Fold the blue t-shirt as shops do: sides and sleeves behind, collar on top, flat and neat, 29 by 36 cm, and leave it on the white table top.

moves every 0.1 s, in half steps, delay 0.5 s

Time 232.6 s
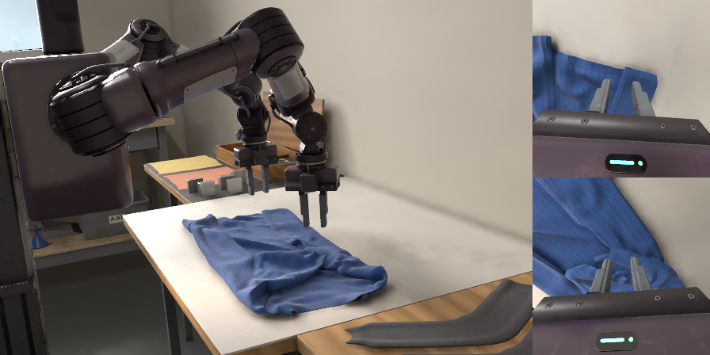C513 R520602570500600499597500474027e500502504 L488605660500600500593500536031e423496647

R500502494500472500500 L500502497500504500500
R502502496500472500500 L500504497500504500500
R500504494500470500500 L500502497500504500500
R500504494500468500500 L499502498500504500500
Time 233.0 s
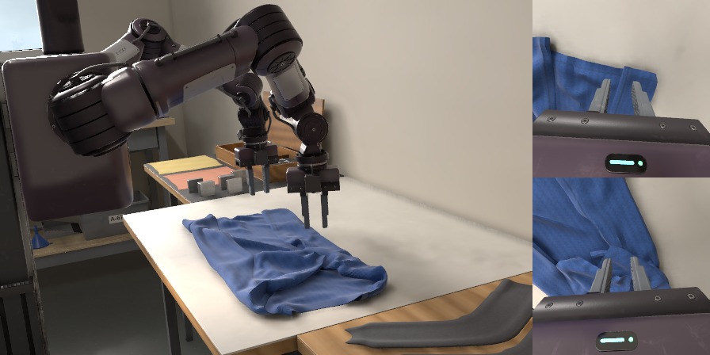C513 R521603569500600499599500490027e500501504 L489605660500600500594500534031e424496647

R500504494500468500500 L499504498500504500500
R500506494500470500500 L500504497500504500500
R499508496501470502500e504514502 L502504496500504500500
R499508496501468502500e506516500 L500506497
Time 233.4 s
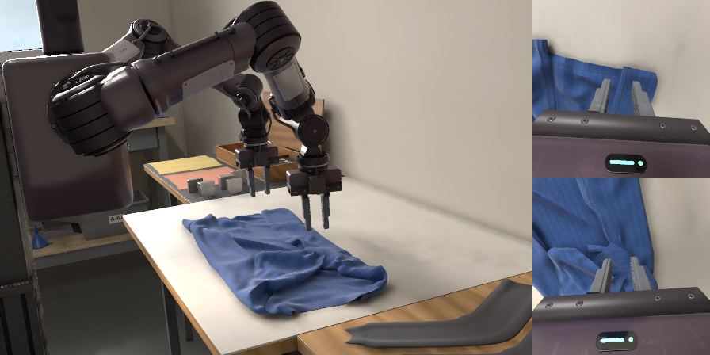C513 R521604569500600500599500514027e499499504 L489606660500600500595500531031e424497647

R500508494500468500500 L500506497500504500500
R502506496502470499500e501508504 L502506499
R500506497502470499500e504514502 L500506500502504499500
R499508496500472500500 L500506497502504499500
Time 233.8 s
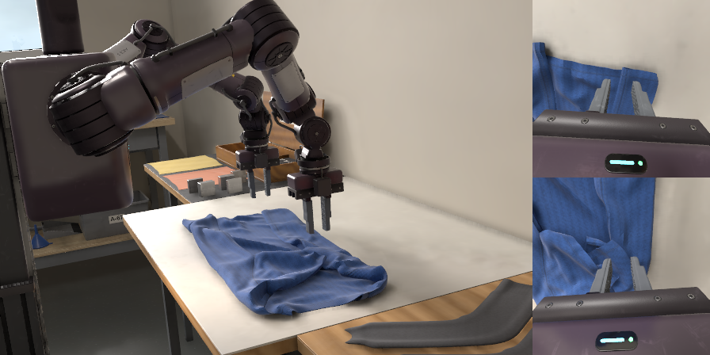C513 R522605568500600499593500537027e498498505 L489607660500600500596500528031e425497646

R499508496500474500500 L500508497500504500500
R499510496500478500500e502514506 L502508499500504500500
R499514496500486500500e505522503 L500512497500504500500
R500516497e505526503 L502516496500504500500
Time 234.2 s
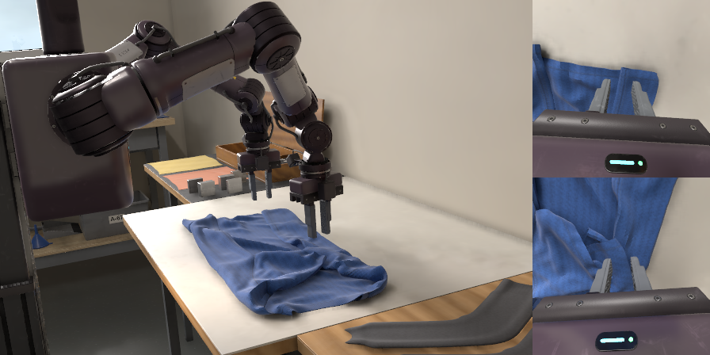C513 R522607568500600500581500559027e499500504 L490609660500600500597500526031e426498646

R499518496 L502520496500506500500
R499520496 L500520497500506500500
R499518496 L499518498
R497516497 L499516498
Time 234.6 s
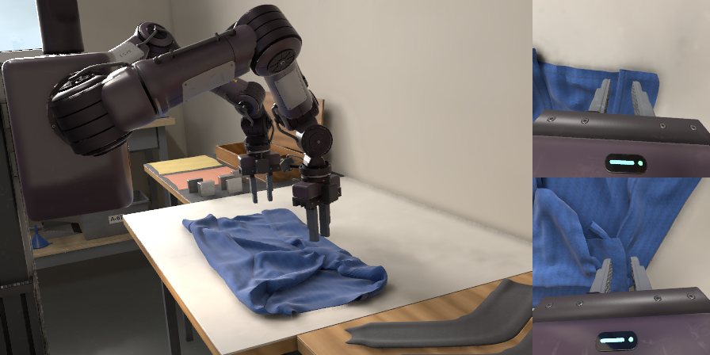C513 R522609567500600500568500574027e500502504 L490611660500600500597500522031e427499646

R499514498 L497514497
R499512498 L497512497
hold
R497502497
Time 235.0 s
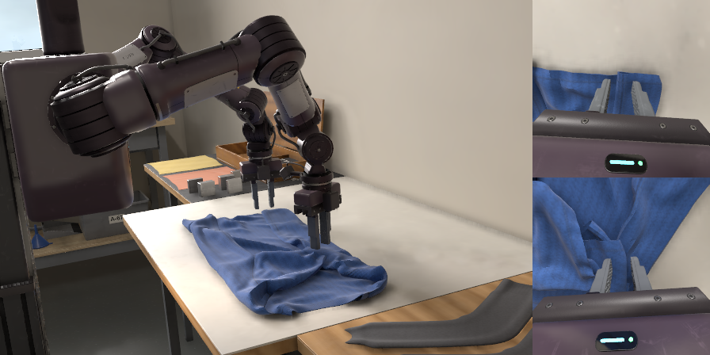C513 R522613567500600500566500575027e501506504 L491616660500600500598500518031e429501646

hold
hold
hold
hold
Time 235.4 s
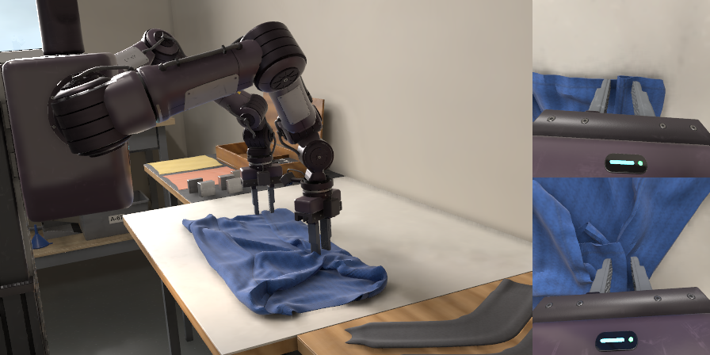C513 R522617567500600500566500575027e501508505 L491619660500600500598500518031e430503646

R500500497500500500497 L499500498500502500497
hold
R497502497
R497500497500500500508 L499498498502500499496
R497498497500500500497 L500498497502500499508
hold
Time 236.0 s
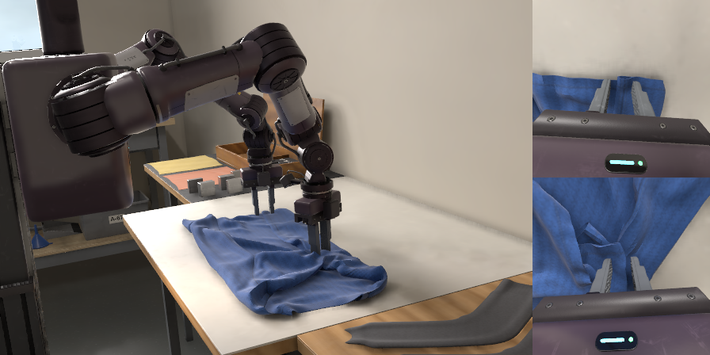C513 R522617567500600500566500575027e501508505 L491619660500600500598500518031e431504646

L500500497e516500491
R499500496 L500500497500498500497
R498500494502500499497 L502498499
hold
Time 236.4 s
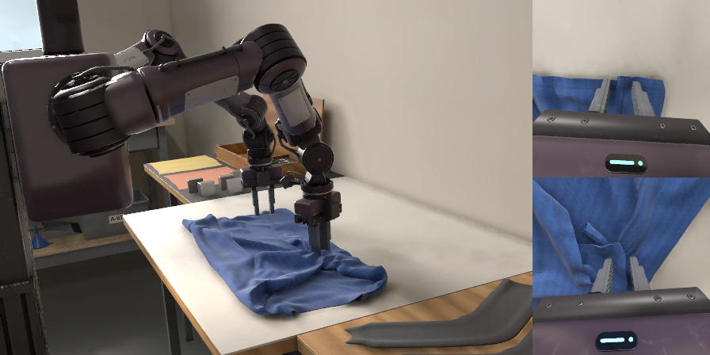C513 R522618567500600500566500575024e501508506 L491620660501600500598499517031e430504646

R497498497500500500497 L502498499500500500508
hold
R497498497500500500497 L500498497500500500497
R496498495 L500498497
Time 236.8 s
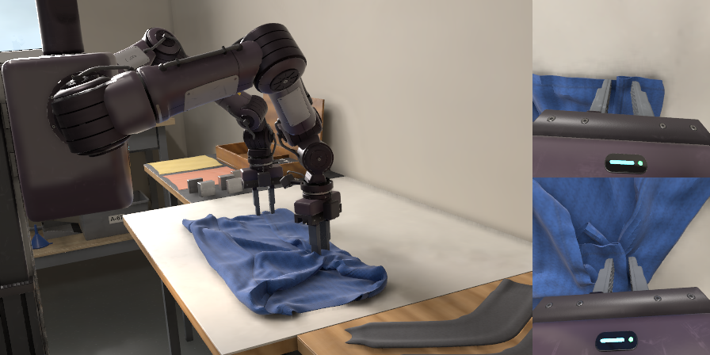C513 R522618567500600500566500575021e501508505 L491620660501600500598499518029e431503645

R498498494500500500497
L502498499500500500496
R499500496500500500497 L502498499500500500508
R497500497 L500500497501500502497e516502491
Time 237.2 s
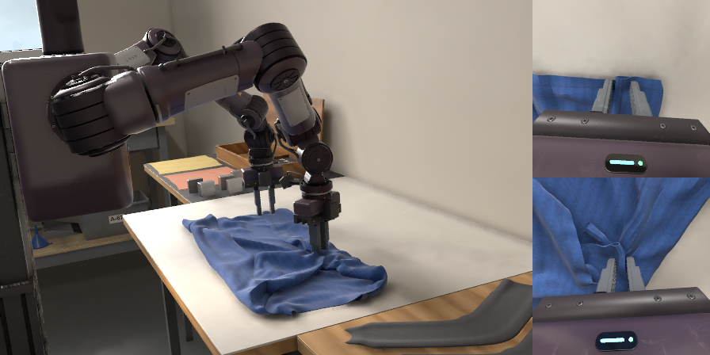C513 R522618567500600500566500575012e501508505 L492620660501600500598499518026e432503645

L500500497e516502491
R496498495 L502498499500502500500e512500492
L502498499500502500496
L500498497500500500500
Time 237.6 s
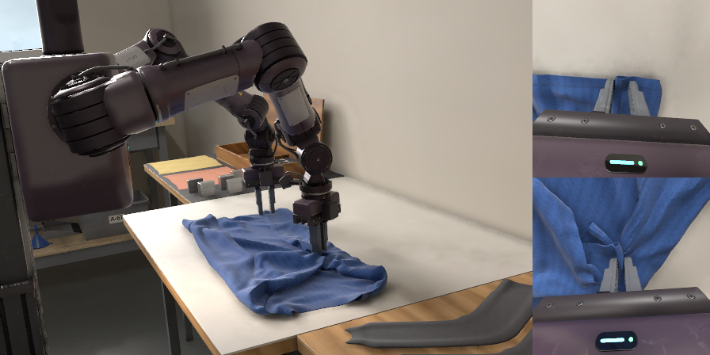C513 R521618566500600500566500575004e501508505 L493619660501600500598499518022e432503645

R496500495 L499500498500498500497
hold
L500498497500500500497
R499498496 L502498499
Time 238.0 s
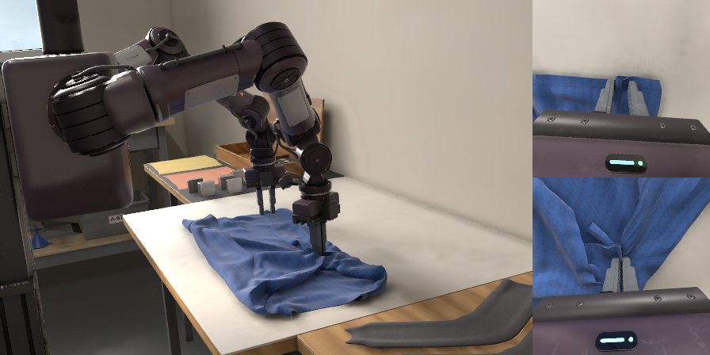C513 R521618566500600500566500575004e501508505 L493620660500600500598500518020e433502644

R498498494 L502500499500500500497
hold
L500498497500500500497
R497500497 L502498499e513500491
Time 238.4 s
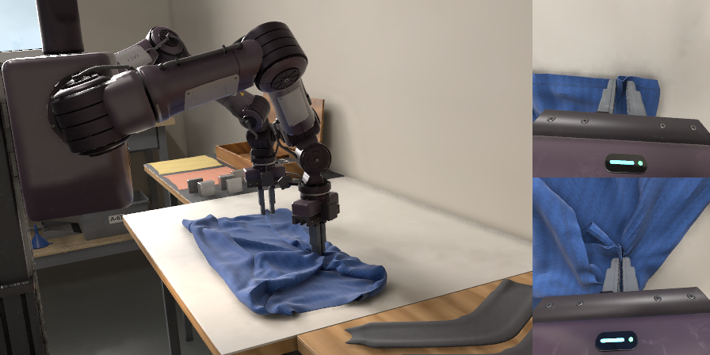C513 R521618566500600500566500575004e501508504 L493620660500600500598500518012e434502643

L502500499
R496498495
hold
hold
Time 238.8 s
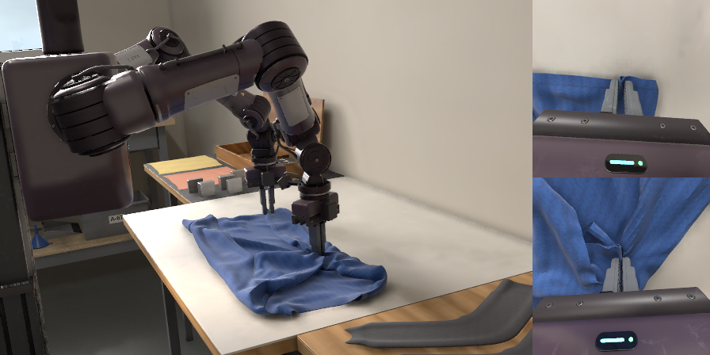C513 R521618565500600500566500575004e501508504 L494620660500600500598500518009e434503643

hold
hold
hold
R503490497 L500494500502498496500
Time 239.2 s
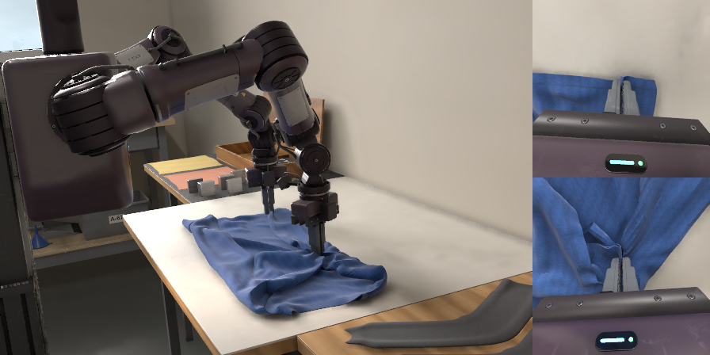C513 R520618565500600500566500575004e502507504 L494620661500600500598500518003e435502642

R507480499502502499500 L501488504503496492500
R511472501502504499500 L502482509505494490500
R514472501500504500500 L502480509505494490500
R520474501500506500500 L504482510505494490500
R523476501500510500500 L504486510503494492500
R525480502500510500500 L504486510502496493500
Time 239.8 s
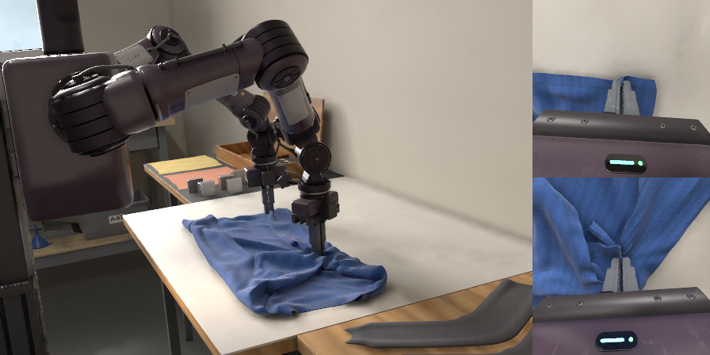C513 R521616565500600500566500575004e501507503 L494619661502600501598498519003e434502643

R527482503500508500500 L505486509502496493500
R527486500500508500500 L504490507502496496500
R523490499500508500500 L504494505502496496500
R513494499 L501494502
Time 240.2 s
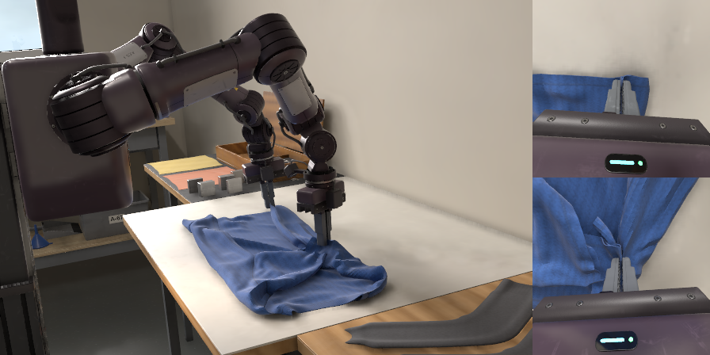C513 R525611566500600500569500572004e501505503 L495616663509600504597490523003e430500645

hold
L499498498
L499498498
hold
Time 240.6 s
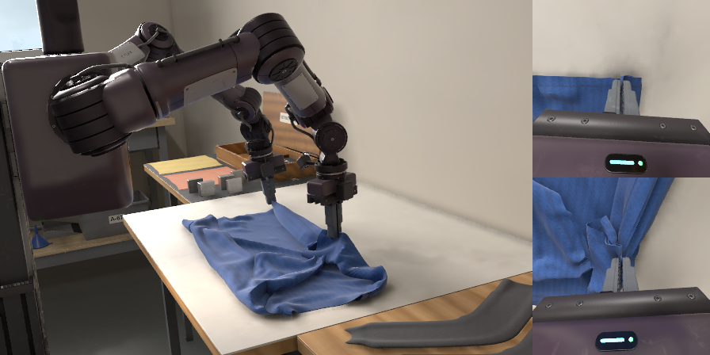C513 R531607567500600500574500567004e500504505 L497614666513599505595486526003e427499646

hold
hold
hold
R497506497
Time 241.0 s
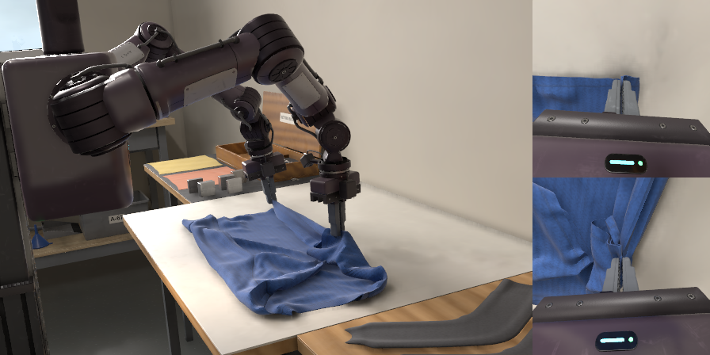C513 R532607567500600500575500566004e500505505 L497613666514599506595485527003e427499646

R497514497
R497518497
R496520495
R496520495502500499500
R499518496e504526505
R499516496e504528505
R497514497e502526506
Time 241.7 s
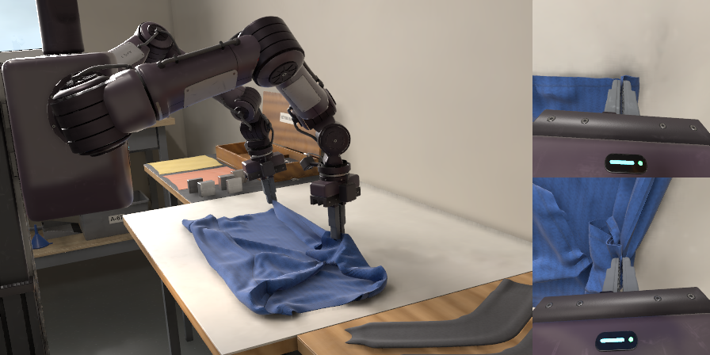C513 R532609567500600500575500567004e500506506 L497613666514599506595485527003e427499646

R497508497e499516508
hold
hold
hold
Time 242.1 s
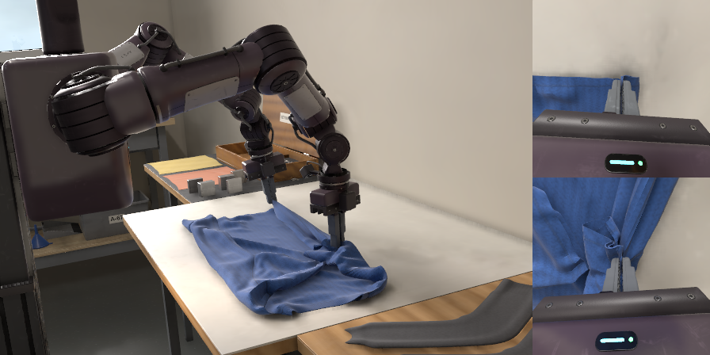C513 R532614567500600500575500567004e501509506 L497613666514599506595485527003e427499646

hold
R497500497500500500520
hold
hold
hold
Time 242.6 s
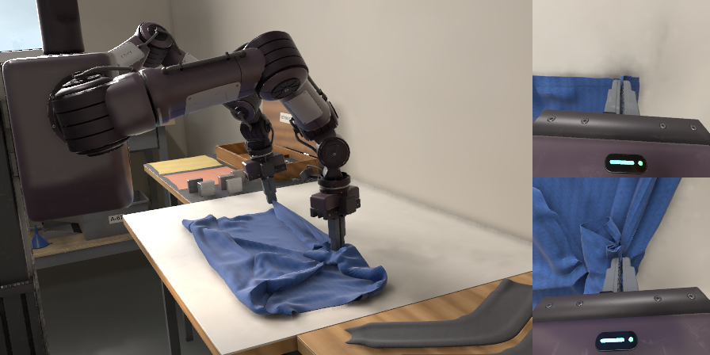C513 R531615567500600500575499567004e502511505 L497613666514599506595485527003e427499646

hold
hold
hold
hold
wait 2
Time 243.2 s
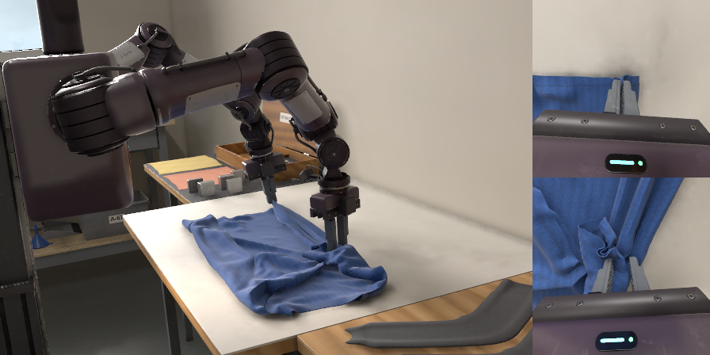C513 R531616567500600500575500567024e502511505 L497613666514599506595485527003e427499646

hold
hold
R499492496
R500486494
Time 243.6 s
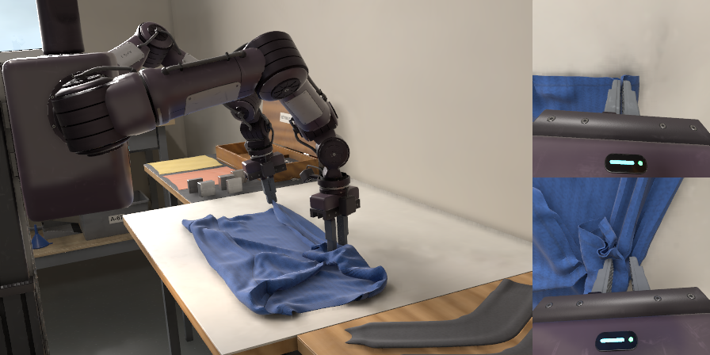C513 R531616567500600500575500567024e502511505 L497613666514599506595485527003e427499646

R502488493
R505492490
R508496488
R509498486
R508500488
R508500488
hold
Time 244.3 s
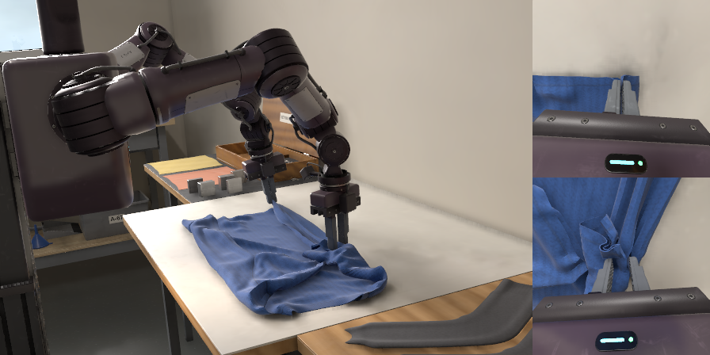C513 R532614566500600500575500567024e502510505 L497613666514599506595485527003e427499646

hold
hold
hold
R497500497500500500490
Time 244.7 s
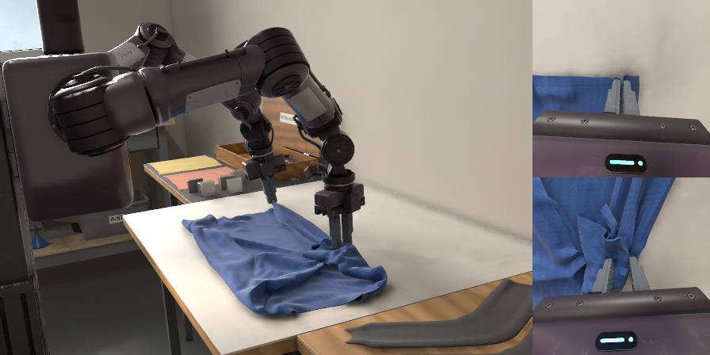C513 R534614564500600500575500567024e502510503 L497613666514599506595485527003e427499646

R499500496500500500490
R499498496500500500490
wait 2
R499498498500500500493
R499498498500500500493
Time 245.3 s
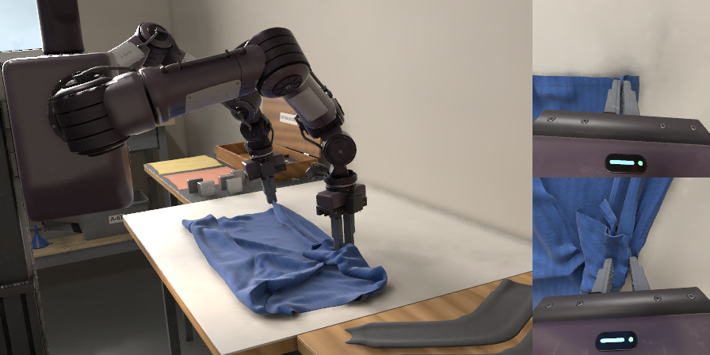C513 R535614564500600500575500567024e502510503 L497613666514599506595485527003e427499646

R497500497500500500495
hold
hold
hold
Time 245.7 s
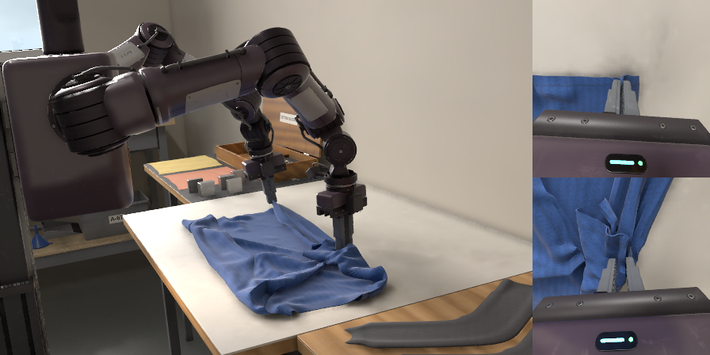C513 R535614564500600500575500567014e502510503 L497613666514599506595485527003e427499646

hold
hold
R497498497
R496498495
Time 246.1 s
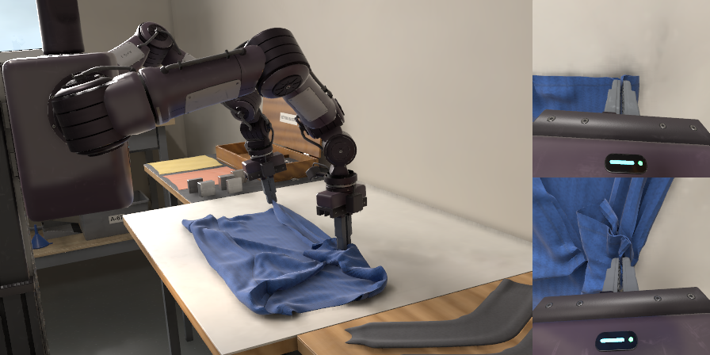C513 R535614564500600500575500567004e502510503 L497613666514599506595485527003e427499646

R495498494
R495498494
R495498494
R496498493
hold
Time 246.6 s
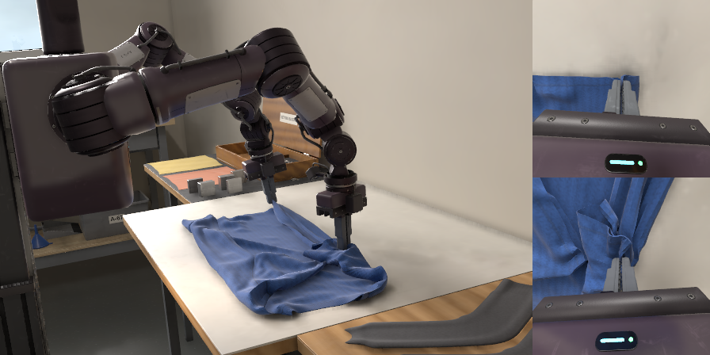C513 R534614564500600500575500567002e502510503 L497613666514599506595485527003e427499646

hold
R497500497
hold
hold
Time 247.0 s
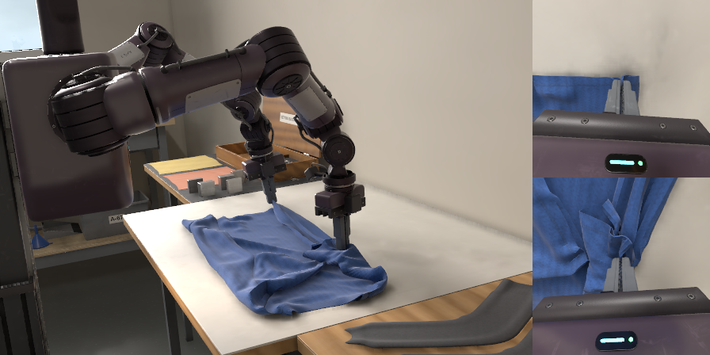C513 R534614563500600500575500567002e502510502 L497613666514599506595485527003e427499646

R497498497
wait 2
R503490497500502500500
R510480499500504500500
R514472501500506500500
R516468500500506500500
R516466500500508500500
R517466498500508500500
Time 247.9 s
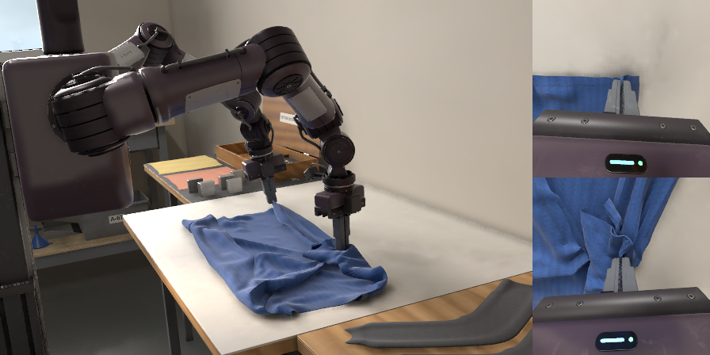C513 R533614563500600500575500567002e503510502 L497613666514599506595485527003e427499646

R514466498500508500500
R514468498500508500500
R511470498500508500500
R509476498502506499500
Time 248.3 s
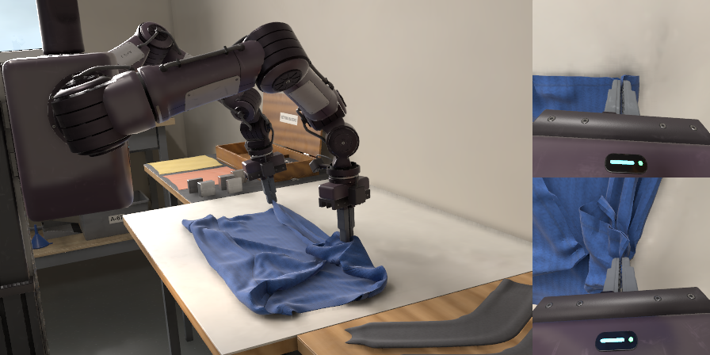C513 R537609563500600500577500564002e502508503 L497613666514599506595485527003e427499646

R505486496
R500494494500502500500
hold
hold
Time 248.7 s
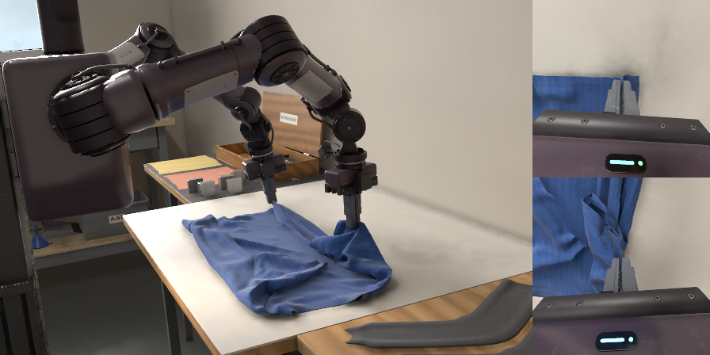C513 R540601563500600500581500559002e501505504 L497613666514599506595485527003e427499646

hold
R497500497
R499496496 L499496498
R503486495500502500500 L503492503500498497500
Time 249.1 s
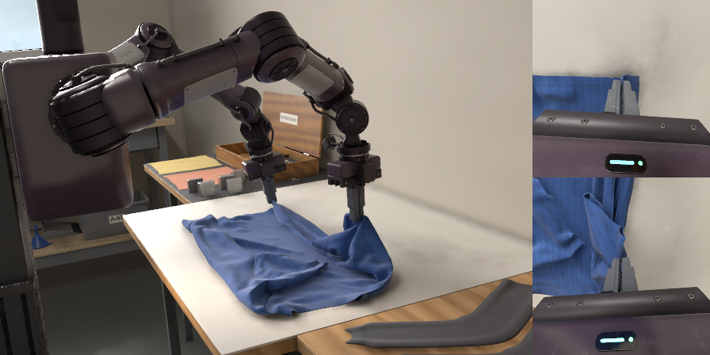C513 R542598563500600500583500556002e501504504 L497613666514599506595485527003e427499646

R509476495500506500500 L505488509500494497500
R510468496500508500500 L508486512500492497500
R512466495500508500500 L509484513502494496500
R513462494500510500500 L512480516500492494500
R513460494500510500500 L515476517500492494500
R513458494499510498500 L516474518502494496500
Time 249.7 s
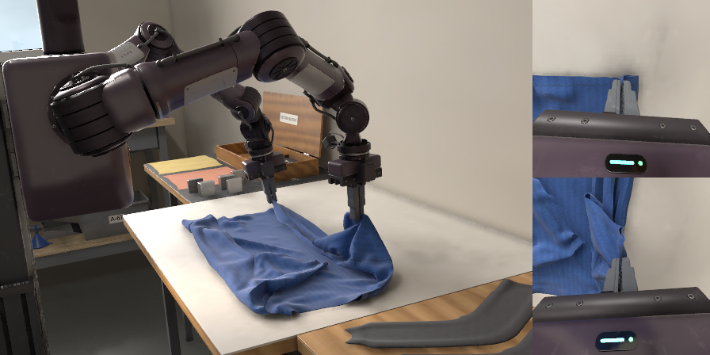C513 R542597563500600500583500556002e500503504 L497613667515599506595484527003e426499646

R514458495499510498500 L519474518502496496500
R516458494500510500500 L521472518502496493500
R514462495500510500500 L523472517502498493500
R513464494500508500500 L523470517503500495500
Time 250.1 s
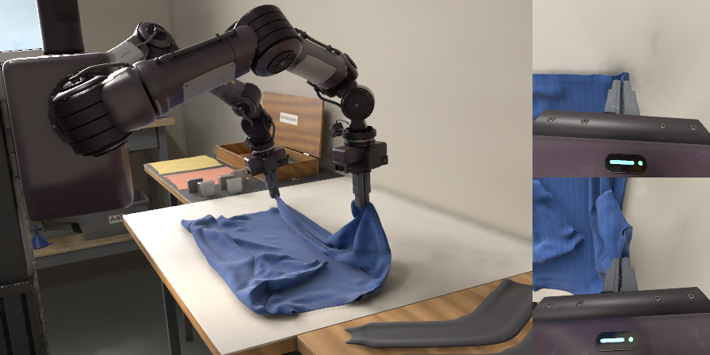C513 R546590563500600500587500550002e499501505 L500610670517598507593482533003e426499647

R510466494500508500500 L522472516503500495500
R510470494500508500500 L520472514503500495500
R506476495 L515478511502500496500
R500488494500502500500 L507488505
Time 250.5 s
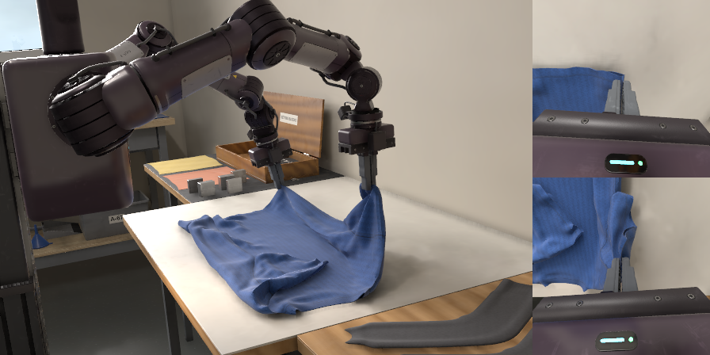C513 R549581563500600500590500544002e497498508 L504605675521597508591478536003e426498646

hold
L499496496502500499500
hold
hold
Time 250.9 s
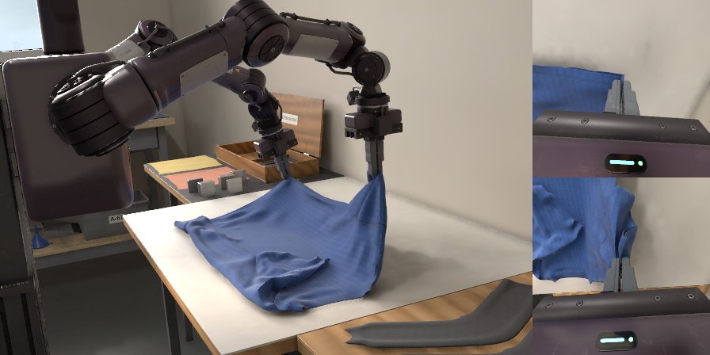C513 R553573562500600500593500538002e494497512 L510599679525596510590473536003e428497645

hold
hold
R493500492
hold
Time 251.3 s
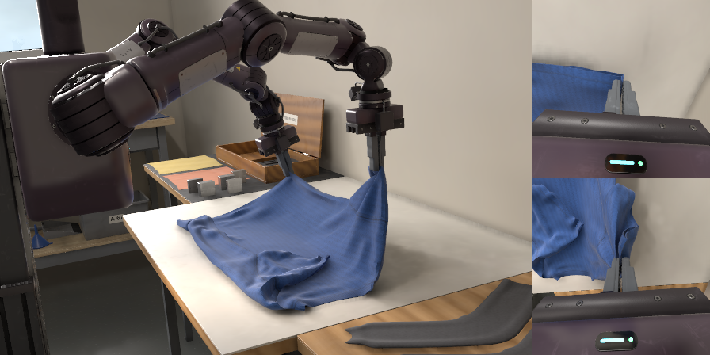C513 R554572562500600499593500537002e493497513 L511598680526596510589472536003e428497645

hold
hold
hold
L499498498
